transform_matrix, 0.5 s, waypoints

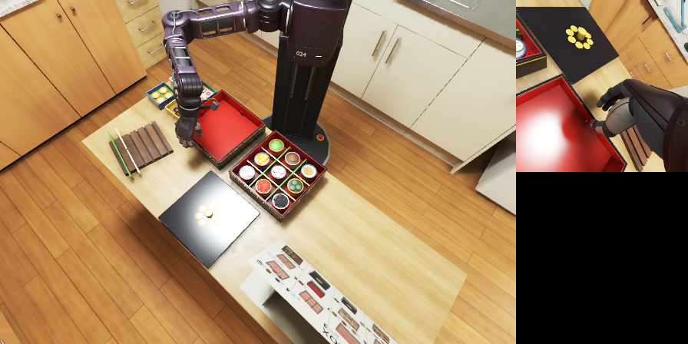R 491 -332 101, -26 9 -96, 92 -29 -27, 25, tips 13 22 104, 18 59 105, 4 61 105, -10 61 102, -23 63 92. Base. Camera 976 -43 879, -46 -7 -89, -18 98 2
matrix: 0.300 0.919 -0.257 0.491 0.954 -0.287 0.086 -0.332 0.005 -0.271 -0.963 0.101; gripper: 0.025; thumb: 0.013 0.022 0.104; index: 0.018 0.059 0.105; middle: 0.004 0.061 0.105; ring: -0.010 0.061 0.102; little: -0.023 0.063 0.092
base: 0.000 0.000 0.000

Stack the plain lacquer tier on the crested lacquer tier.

matrix: 0.313 0.913 -0.260 0.489 0.950 -0.300 0.089 -0.337 0.003 -0.275 -0.962 0.087; gripper: 0.030; thumb: 0.013 0.018 0.104; index: 0.018 0.061 0.105; middle: 0.004 0.060 0.105
